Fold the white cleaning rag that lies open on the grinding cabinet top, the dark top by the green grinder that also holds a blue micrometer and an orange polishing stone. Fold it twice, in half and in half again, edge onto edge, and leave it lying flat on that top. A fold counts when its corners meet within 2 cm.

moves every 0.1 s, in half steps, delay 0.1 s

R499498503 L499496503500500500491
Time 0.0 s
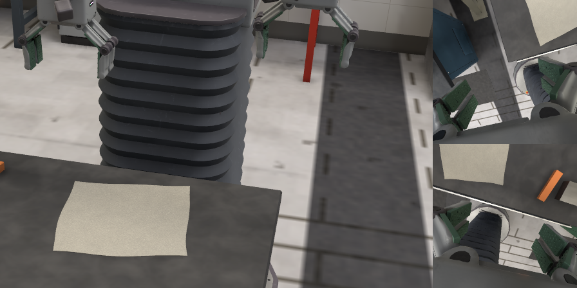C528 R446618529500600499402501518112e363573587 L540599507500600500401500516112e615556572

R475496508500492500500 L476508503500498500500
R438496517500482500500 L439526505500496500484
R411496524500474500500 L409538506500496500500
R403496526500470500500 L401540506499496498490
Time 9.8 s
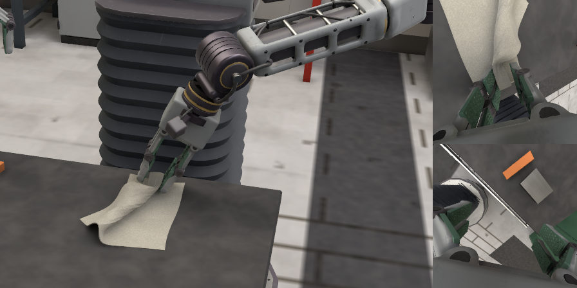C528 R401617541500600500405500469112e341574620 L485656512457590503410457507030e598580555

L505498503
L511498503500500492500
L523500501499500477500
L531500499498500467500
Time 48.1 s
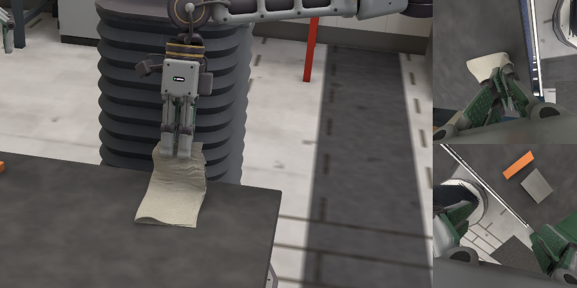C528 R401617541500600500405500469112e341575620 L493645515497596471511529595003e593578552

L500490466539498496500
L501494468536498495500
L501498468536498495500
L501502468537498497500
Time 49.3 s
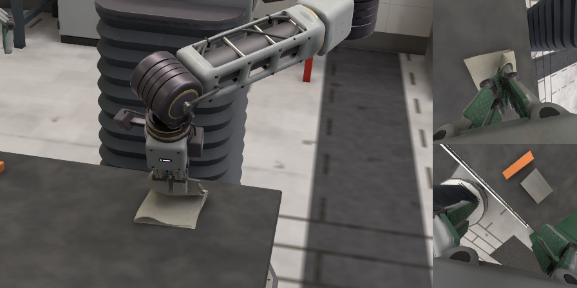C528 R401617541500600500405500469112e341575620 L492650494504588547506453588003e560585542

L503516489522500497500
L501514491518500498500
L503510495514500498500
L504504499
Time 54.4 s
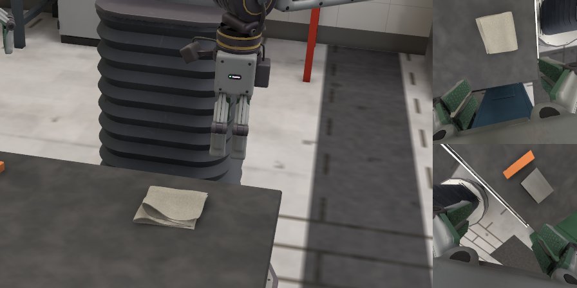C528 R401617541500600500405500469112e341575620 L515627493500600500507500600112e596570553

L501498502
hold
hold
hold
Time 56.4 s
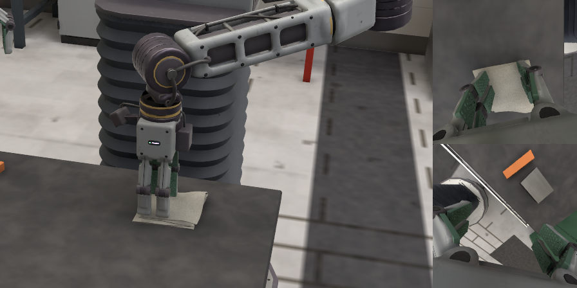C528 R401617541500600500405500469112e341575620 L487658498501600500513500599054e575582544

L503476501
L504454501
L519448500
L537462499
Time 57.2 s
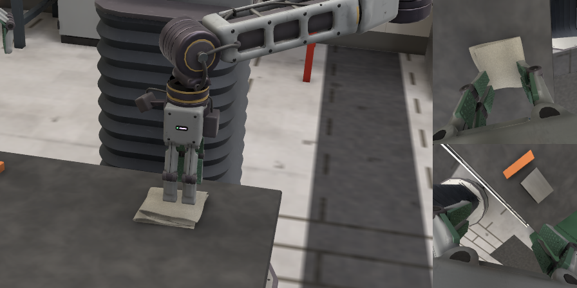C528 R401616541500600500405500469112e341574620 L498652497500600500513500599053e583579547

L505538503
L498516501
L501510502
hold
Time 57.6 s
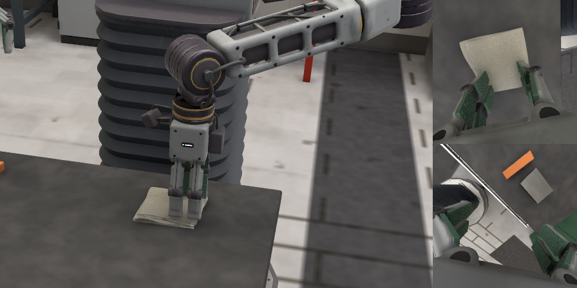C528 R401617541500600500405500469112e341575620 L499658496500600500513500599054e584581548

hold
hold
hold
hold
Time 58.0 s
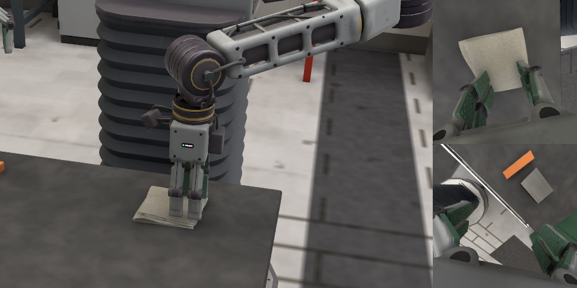C528 R401617541500600500405500469112e341575620 L499658496501600500513500599053e584581547

L503494501499502503500
L503480501
L503450501
L504422501500500500540
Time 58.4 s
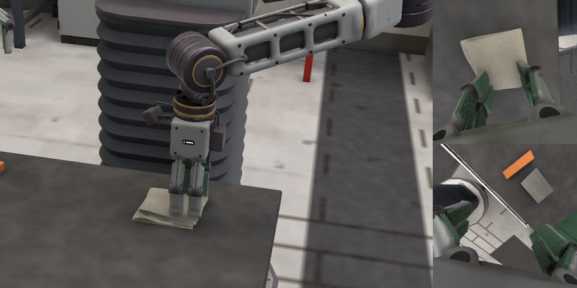C528 R401617541500600500405500469112e341575620 L500656496500600500514500599053e585581548

L520408498500500500540
Re503500497 L540414494500500500540e524466511
L556422491500500500540e533468517
L563432488e536474520
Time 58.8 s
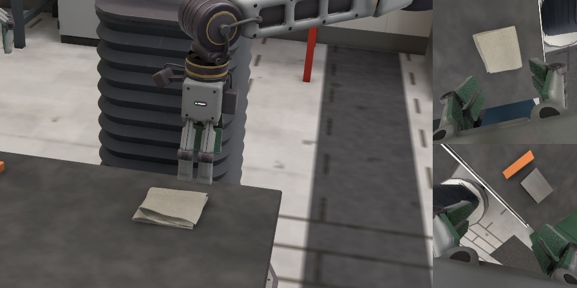C528 R401617541500600500405500469112e341575620 L505638495499600500514500599100e589575549

L560446490
L547458489
L525474494
R501498502
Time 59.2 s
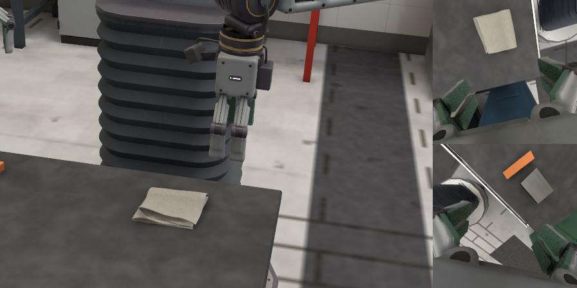C528 R401617541500600500405500469112e341575620 L516628493499600500514500599111e596570554

hold
hold
hold
L501498504
hold
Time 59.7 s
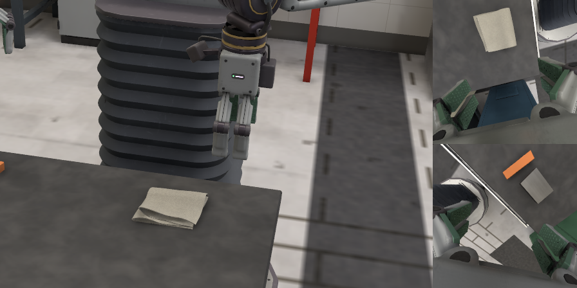C528 R401617541500600500405500469112e341575620 L516627492500600500514500599111e597570554

hold
hold
hold
hold
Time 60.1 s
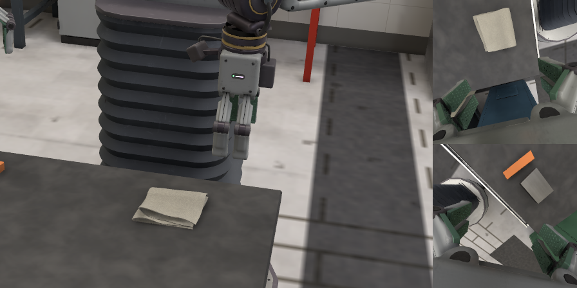C528 R401617541500600500405500469112e341575620 L516627493500600500514500599111e597570554

hold
hold
hold
hold
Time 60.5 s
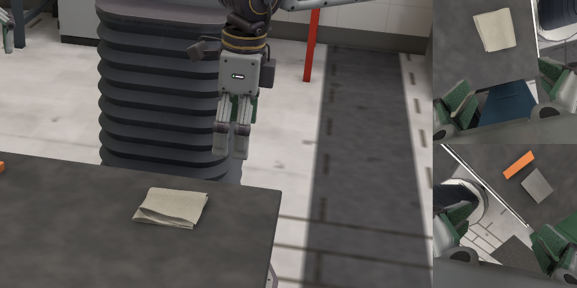C528 R401617541500600500405500469112e341575620 L516628493500600500514500599111e597570554

done
